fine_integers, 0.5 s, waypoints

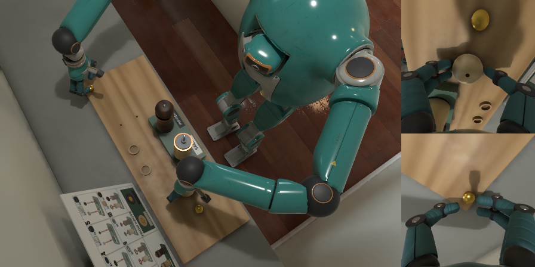R 619 -271 46, 0 0 -100, 77 63 0, 28, tips 0 -23 130, 12 22 131, -12 21 131. L 518 203 34, 0 0 -100, 99 17 0, 58, tips 0 38 139, 12 -37 140, -12 -37 139. Base. Camera 647 326 1010, -25 -24 -94, -84 54 9
61877,-27117,4564,13456,28380,36,2753,0,-2311,12960,1151,2161,13059,-1152,2142,13079,51794,20271,3379,20244,24020,-18,5827,0,3809,13871,1151,-3745,13958,-1152,-3711,13943,0,0,0

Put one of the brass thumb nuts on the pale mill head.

61881,-27109,4613,13457,28378,41,2743,0,-2301,12924,1152,2167,13061,-1152,2168,13034,51805,20231,2374,20166,24062,-2,5678,0,3686,13685,1151,-3638,13744,-1151,-3605,13730,-16,-38,-4
